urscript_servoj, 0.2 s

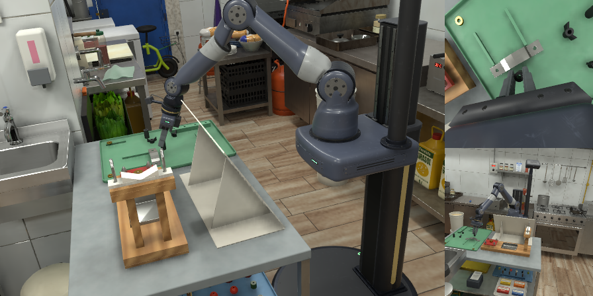R joints 31 57 72 12 30 -26, 597 -297 922, 36 -10 -93, -25 -97 1, 18. Torso joints 585. Base. Camera 722 1129 1556, -22 -87 -43, -96 28 -8
servoj([0.5434, 0.9945, 1.2543, 0.2067, 0.5305, -0.4532])
rq_move(213)
set_torso([0.585])
set_base([0.000, 0.000, 0.0000])

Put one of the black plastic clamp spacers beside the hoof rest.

servoj([0.5445, 0.9573, 1.2536, 0.1946, 0.5691, -0.4402])
rq_move(224)
set_base([0.000, 0.000, -0.0001])
